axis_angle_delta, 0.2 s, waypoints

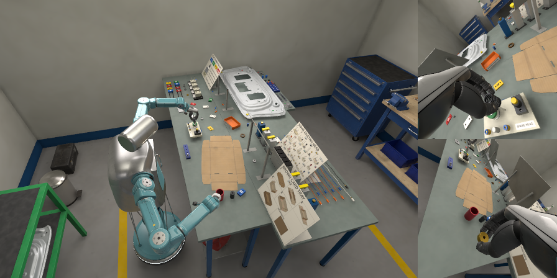R 413 -335 248, -1 0 -100, 62 78 0, 18, tips 15 29 124, 24 63 126, 6 62 125. L 476 552 206, 1 -1 -100, -95 -30 -1, 18, tips 15 -30 124, 24 -62 126, 6 -63 125. Base. Camera 201 -1016 1466, 18 70 -69, 97 -25 0

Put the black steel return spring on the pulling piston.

right position: 0.0 0.0 0.0; gripper: 0.3; thumb: 0.1 0.8 -0.2; index: -0.1 -0.4 -0.1; middle: 0.0 -0.2 -0.1
left position: 0.9 5.0 1.0; rotation: 0.06 -0.02 1.00 3.0; gripper: 0.3; thumb: 0.1 -0.6 -0.2; index: -0.1 0.4 -0.1; middle: 0.0 0.2 -0.1
base: 0.0 0.0 0.0
